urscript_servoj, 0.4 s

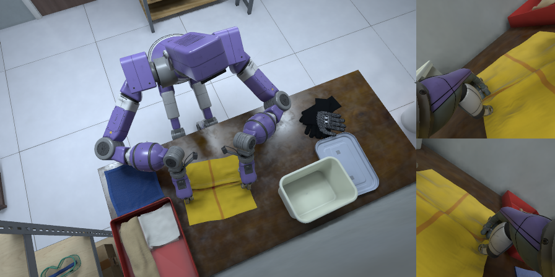R joints 93 46 -59 119 37 -90 65, 555 -151 15, 3 0 -100, 100 -9 3, 22, tips 15 29 124, 24 66 125, 6 65 125, -10 40 66. L joints 92 35 -55 111 36 -88 53, 581 96 15, 3 -1 -100, -100 9 -3, 23, tips 15 -29 124, 24 -68 126, 6 -66 125, -10 -40 65. Torso joints 266. Base. Camera 768 -129 1200, -33 11 -94, 33 94 0
servoj([1.6303, 0.7995, -1.0358, 2.0793, 0.6452, -1.5691, 1.1340]) # right
rq_move(198) # right
set_thumb([0.015, 0.029, 0.124]) # right
set_index([0.024, 0.066, 0.125]) # right
set_middle([0.006, 0.065, 0.125]) # right
set_ring([-0.010, 0.040, 0.066]) # right
servoj([1.6037, 0.6101, -0.9636, 1.9315, 0.6223, -1.5380, 0.9174]) # left
rq_move(194) # left
set_thumb([0.015, -0.029, 0.124]) # left
set_index([0.024, -0.068, 0.126]) # left
set_middle([0.006, -0.066, 0.125]) # left
set_ring([-0.010, -0.040, 0.065]) # left
set_torso([0.266])
set_base([0.000, 0.000, 0.0000])

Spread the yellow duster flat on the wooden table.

servoj([1.6187, 0.8101, -1.0364, 2.1044, 0.6411, -1.5763, 1.1450]) # right
rq_move(132) # right
set_thumb([0.015, 0.009, 0.124]) # right
set_index([0.024, 0.075, 0.126]) # right
set_middle([0.006, 0.075, 0.125]) # right
servoj([1.5909, 0.6188, -0.9656, 1.9520, 0.6174, -1.5425, 0.9261]) # left
rq_move(125) # left
set_thumb([0.015, -0.008, 0.124]) # left
set_index([0.024, -0.076, 0.126]) # left
set_middle([0.006, -0.076, 0.125]) # left
set_ring([-0.010, -0.040, 0.066]) # left
